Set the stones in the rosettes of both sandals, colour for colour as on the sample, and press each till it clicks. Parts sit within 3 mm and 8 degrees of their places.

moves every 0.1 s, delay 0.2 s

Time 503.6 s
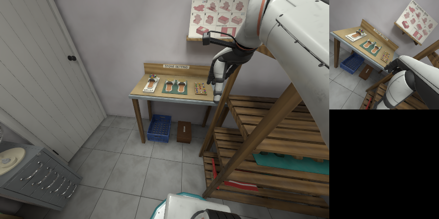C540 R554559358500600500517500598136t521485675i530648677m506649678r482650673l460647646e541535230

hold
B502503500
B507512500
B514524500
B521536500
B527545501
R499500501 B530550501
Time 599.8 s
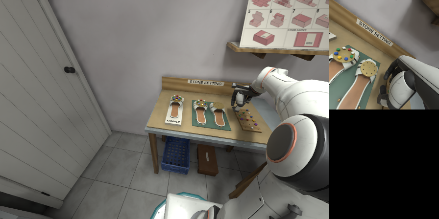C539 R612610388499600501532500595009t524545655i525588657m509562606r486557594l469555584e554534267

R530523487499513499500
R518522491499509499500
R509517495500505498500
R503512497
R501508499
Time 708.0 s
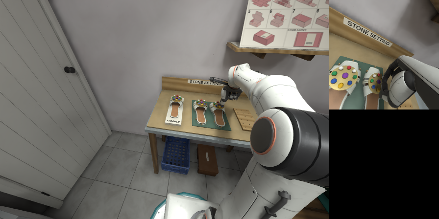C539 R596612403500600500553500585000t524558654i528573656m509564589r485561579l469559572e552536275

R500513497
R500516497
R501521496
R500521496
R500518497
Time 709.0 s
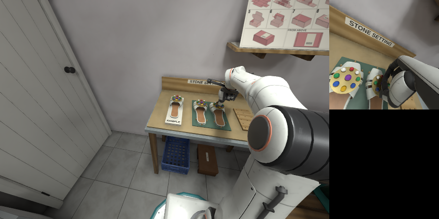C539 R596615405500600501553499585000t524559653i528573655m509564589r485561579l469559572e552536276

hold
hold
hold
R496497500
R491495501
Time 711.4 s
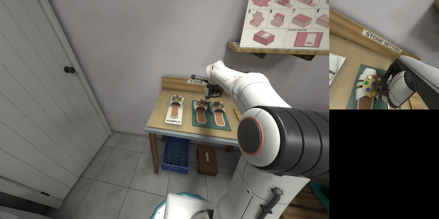C539 R574611409500600500553500585000t524557654i527575656m509562597r486559586l469557577e548536276

hold
R500503499
R500508499
R500512498
R501514497
R501516495t501503498i501497499r500500501l501500501
R501520495t501508497i501493498m500500499r499500500l501500500
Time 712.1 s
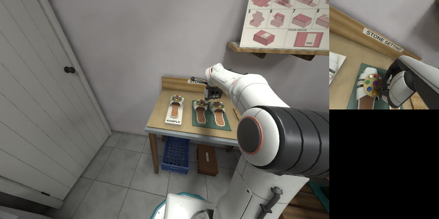C539 R574614409500600501553499585000t524557654i527574655m510562597r486559586l469557577e548536276

R500520495t502511496i502489496m500500497r500501497l501501498
R500517495m500500496l501501497
R500511496t502511497m500500496r500501496l500501497
R500503497m500501496r499501496l500501497
R500495497i500489497
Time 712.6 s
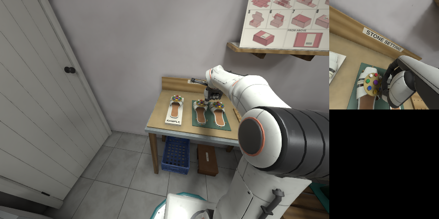C539 R574615409500600502553498585000t525558652i528574653m510562594r486560584l470558576e548536276

R500489499m500501498r500501498l500501498
R498489510i501489495
R496495520m500501499r500501499
R496503516
R499506505
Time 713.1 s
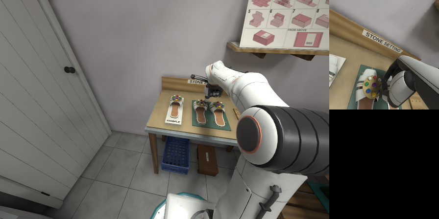C539 R573611411500600500553500585000t524558654i527573656m510564590r486561580l469559572e548537277

R500510498
R501513496
R501516496
R501520496
R500520495
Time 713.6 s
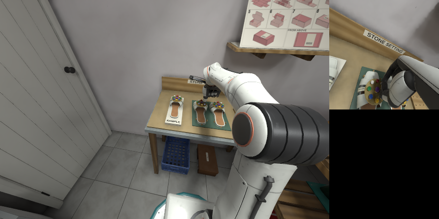C539 R573614414500600501553499585000t524558654i527573655m510564589r486561580l469559572e548538281

R500518496
R500512496
R500504496
R500496496
R499489498
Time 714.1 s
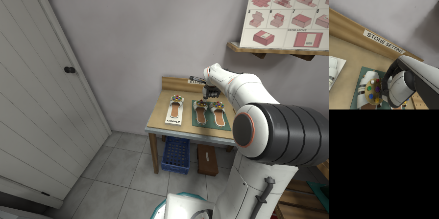C539 R573615414500600502553499585000t524558653i527573654m510564589r486561580l469559572e548538281

R492489506
R485495512
R487503509
R496506502
R500510498
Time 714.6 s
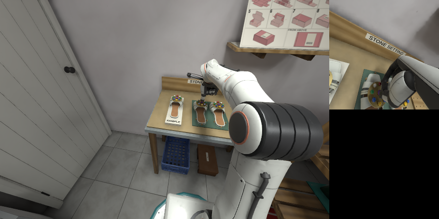C539 R568612417500600500553500585000t524558654i527573656m510564589r486561580l469559572e547539283

R501514497
R501516496i502491495m500500498r500501498l500501499
R501520496i502490495m500500499r500501499
R501520496
R501518496l501499501
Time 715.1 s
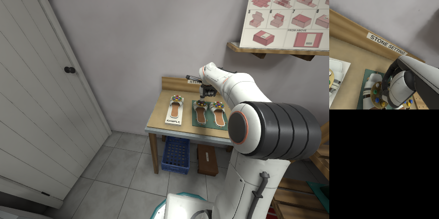C539 R568615417500600502553499585000t524558653i527573655m510564589r486561579l469560572e547539283

R501512497m500500501
R501504497
R501496497
R501489497
R500489498
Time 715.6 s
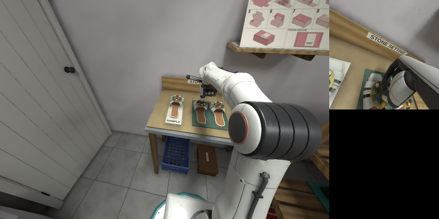C539 R568614417500600501553500585000t524558653i527573655m510564589r486562579l469559572e547539283

Rr499500500
hold
R501499499
R499499499
R490499499
R482499498t502507497i501494497m500501497r500501497l500501498
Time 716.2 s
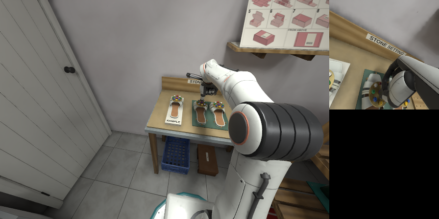C539 R568612416500600500553500585000t524558654i527573656m510564589r485562579l468559572e547538282

R486502498t501502499i500499500m500501496l500501497
R495506499t501500499i500501500m500500501r501500500l501500500
R500511498m500498505r500498504l501498504
R501514497m499498508r500498506l502498506
R501516496t501503499i500498500m499498507r500498506l501498505
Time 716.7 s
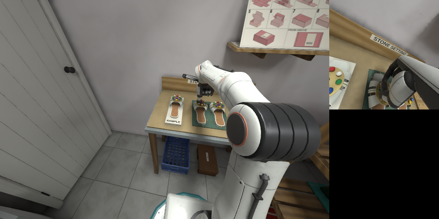C539 R563614416500600500553500585000t524557654i527574656m510565587r486562578l468560571e546538282

R501520495t501508498i501493498
R501519495t502511496i502489496m500500499r500500499l501500500
Rt502511497m500501497r500501497l500501498
R501511497m500501496r500501496l501501497
R500503497i499490497m500501497l500501497
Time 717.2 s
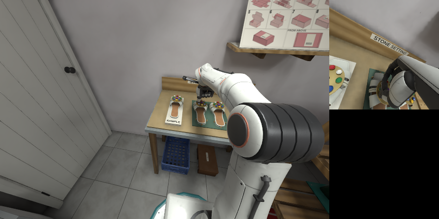C539 R563615416500600502553498585000t524558652i528574653m509562595r486559584l469557576e546538282

R500495497t501511497i499490497m500501497r499501498
R500489496l500501499
R495489492r499501499
R490494487t502511494
R492502490i500489494
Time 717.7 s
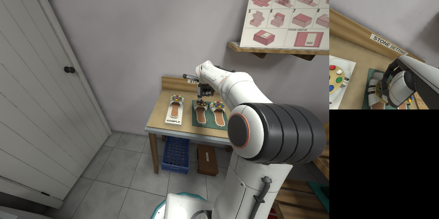C539 R563612414500600500553500585000t524558654i529573656m509564589r485561580l469559572e546538281

R498506496
R500512498
R500514497
R501516496
R501521496
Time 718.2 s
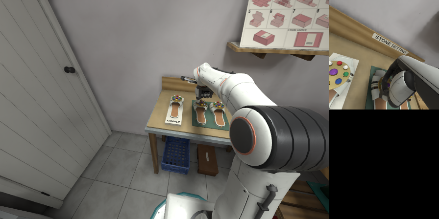C539 R560614411500600501553499585000t523558654i527573655m509564589r485561580l469559572e545537278

R501520496i502490496
R500518496
R500512496
R500504497
R500496497
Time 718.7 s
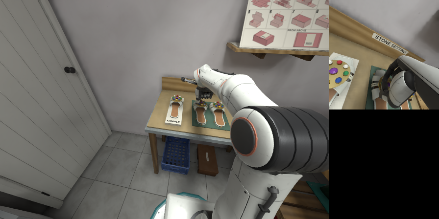C539 R560615412500600502553498585000t524558652i528573654m509564589r485561580l469559572e545537277

R501489496
R502489490
R503495484
R503502488
R502506495
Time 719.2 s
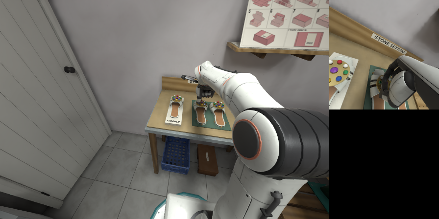C539 R561612408500600500553500585000t524558654i528573656m509564589r485561580l469559572e545536275

R501511498
R501514498
R501516496
R501520496
R501521496
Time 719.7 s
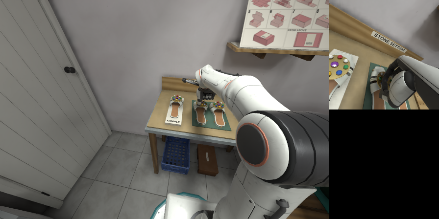C539 R561614406500600501553499585000t524558653i528573655m509564589r485561580l469559572e545535273

R501518497
R501512497
R501504497
R501496497
R501489497
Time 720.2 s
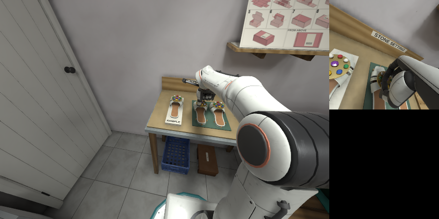C539 R561615406500600502553498585000t524558652i528573654m509564589r485561580l469559572e545535272

R500489499
R500494499
hold
hold
R509499496
R516500492
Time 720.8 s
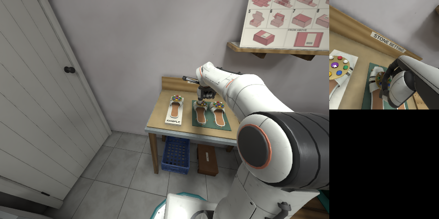C539 R561612405500600500553500585000t523558654i528573655m509564589r485561580l469559572e545535271

R512502494t502509496i500492496m500501498r500501498l500501499
R504506497t502504498i500497498m500501496r500501497l500501497
R500511498t501500499i500501500m500501498l500501498
R500514497m500499503r500499502l501499502
R500516496t501502499i500498500m500498507r500498506l502498505
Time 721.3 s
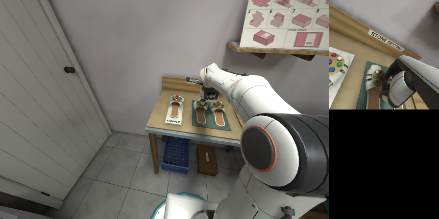C539 R566613403500600500553500585000t523558654i527573656m509565587r485562578l468560571e546535270

R501519496t502507498i501494498m500498507
R500519496t502511497i501490497m500499503r500499502l501499502
R500518496t502511497m500500499r500501498l500500499
R500511497m500501497r500501497l500501498
R501503497m500501497
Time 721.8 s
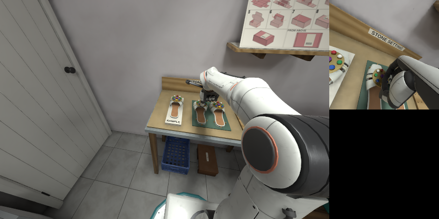C539 R566615403500600502553498585000t524558651i528573653m509563593r486560583l469558575e546535270

R501495497t503511497i502490497
R502489498r500501499
R510489502t503512495m500500499l501500499
R517495506i500490494
R513503505
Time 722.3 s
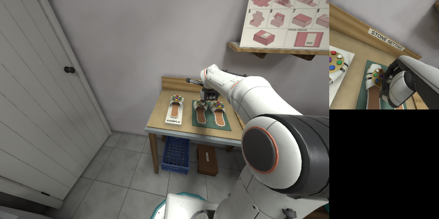C539 R566613402500600500553500585000t524558654i529573656m509564590r486561580l469559573e546534269

R505506501
R501510498
R500514497
R500516496t503511495i502490495m500501499r499501498l500501499
R500520495r499500499
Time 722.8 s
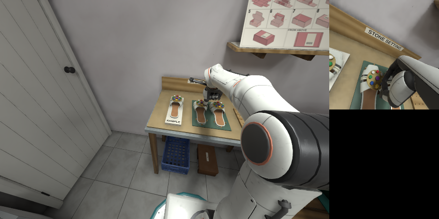C539 R571614404500600500553500585000t523558654i527573655m509564589r486561580l469559572e547535272

R500520496
R500518496l500500501
R500512496m500499501
R500504497l501499501
R500496497
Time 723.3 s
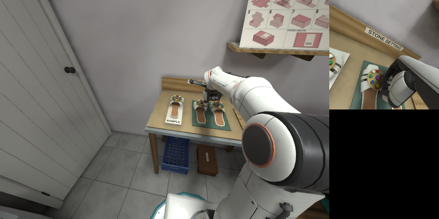C539 R571615405500600502553498585000t523559652i527573654m509565588r485561579l468560571e547535271

R499489499
R492489511
R486494522
R489503517
R497507505
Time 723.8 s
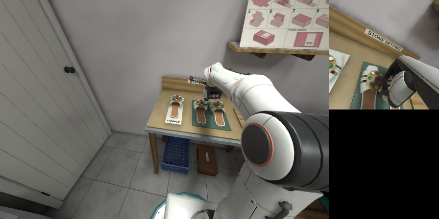C539 R570611406500600501553500585000t523558654i527573656m509564589r485561579l468559572e547535272

R500510498
R501513497
R501516496
R501520495
R501520495
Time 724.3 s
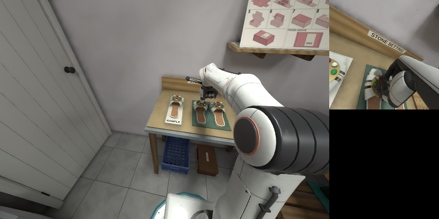C539 R567614410500600501553499585000t523558654i527573655m509564589r485561579l468559572e547536277

R501518496
R501512496
R501504496
R501496497
R501489497
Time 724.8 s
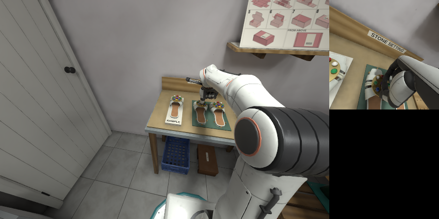C539 R567615410500600502553499585000t523559653i527573654m509564589r485561579l468559572e547536277

R501489498
hold
hold
hold
hold
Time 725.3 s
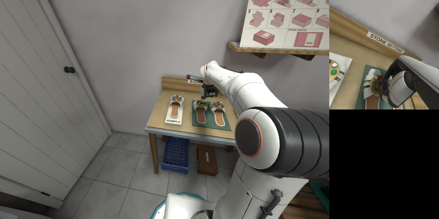C539 R567612409500600500553500585000t523558654i527573656m509564589r485561579l468559572e547536276

R500499499t503509495i502492495m500500501r500500501l500500501
Rt502500498i500502499m500500503r500499502l501499502
Rt501489500i498513501m500498509r501497508l501497507
Rt501485500i498517501m500496513r501496512l502497510
Rt500487501i498514501m500499507l501498509
R500499499t500494501m500500503r500499506
Ri499501500m500501505r499500503l500500502
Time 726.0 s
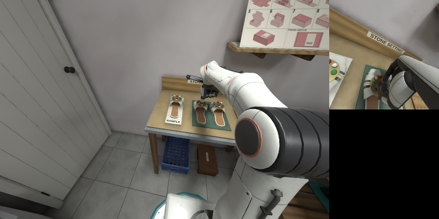C539 R567612409500600500553500585002t524550654i526584656m509561598r486558587l469556579e547536276

Rl501500501
R500499499500496500500t500501500m500500503
R500498499500489500500i500499500m500501501
R501498499500484500500
R501498500500483501500
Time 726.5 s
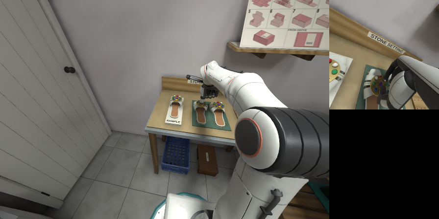C539 R567612409500600500553500585011t524544655i525590656m509561605r486557594l470556584e547536275

R501498501500483501500
R501498502501483501500
R501499502501483501500
R501499502500483500500
R500500501500483500500
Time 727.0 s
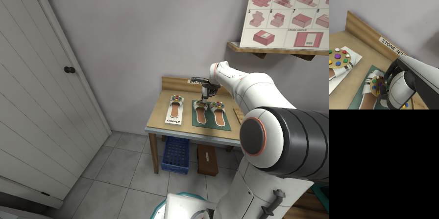C539 R567611410500600500522500598010t524544655i525590657m509562605r486557594l470556584e549536275

R501501501501483501500
R501502500501483501500
R501501500500483501500
R500500500500487501500
R500500499
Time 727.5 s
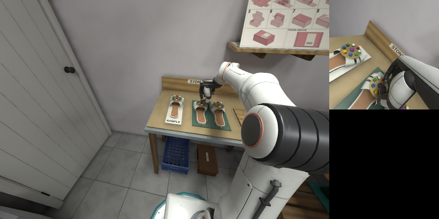C539 R567612411501600500489500599010t524544655i525590657m509562605r486557594l470556584e552537279

R500500498
hold
hold
hold
hold
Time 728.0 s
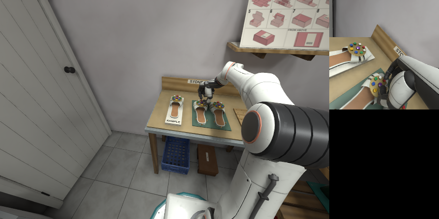C539 R567612411500600500478500597010t524544655i525590657m509562605r486557594l470556584e553538281

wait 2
R498505498t500504500i500496500
R496511498
R497508498i500496500
Rt500503500i500497501
R500502498i500496501
Rt500499500
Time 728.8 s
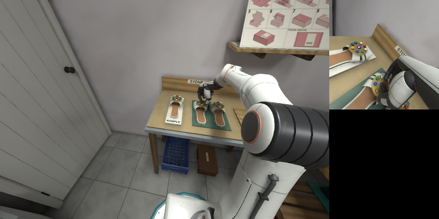C539 R566615411500600500478500598005t524548655i525586656m509562605r486557594l470556584e553538281

Rt500498500i500495500
Ri501495500
Ri501495500
Ri501495500
Ri500494499
Ri500495500
Rt500501500i500500499
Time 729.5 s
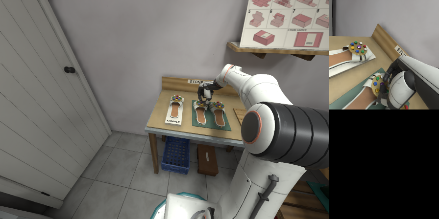C539 R566615411500600501478499598004t524547655i526581658m509562605r486557594l470556584e553538280

Rt501504499i501498498m500500499r500500499l500500499
R500500498t501506498i501496497m500500495r500500496l500500496
R500499497t501506498i501494497l501500496
R500499496m500500495r500500496l501501496
Rt501506498i501493497m500500496r500500496l501501496
Rm500500496r500501496
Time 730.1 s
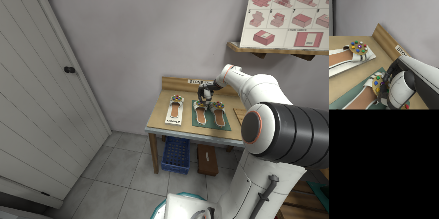C539 R566615411500600500478500598001t524548655i526579657m509562601r486557590l470556581e553538280

R501500499m500500496r500501496l501501497
Rm500500496r500501496l500501497
Rm500500496r500501496l500501497
Rm500500496r500501496l500501497
Rm500501496l500501497
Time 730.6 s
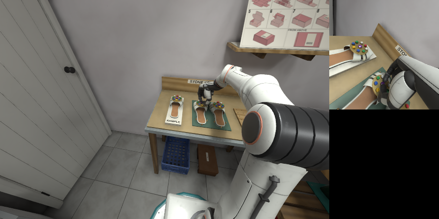C539 R566615410500600500478500598001t524548655i526579657m509562595r486558584l470558576e553538280

Rr500502498l500501498
hold
R501499499t500503499i500497499r500501500
Rt500499500i500501500m500499501r500499501l500499501
hold
R501498499t500498500i500502500
R500496499t500497500i500503500
R500494499t500495500i500504500
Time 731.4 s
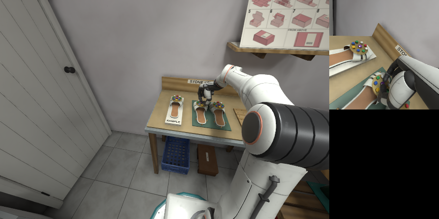C539 R566615410500600500478500598001t525548655i526580657m510562591r486558581l469558573e553538280

R501492499t500491500i499511499m500500506r500500504l500500503
R502490498t499488500i498515499m500500509r500499506l501499505
R506487497500504500500t497485507i497518502m499499510r500499505l501499504
R512485496500511500500t496485515i497515510m499500508r499499508l502497505
R519484493500516500500t497491511m499500505l501498504
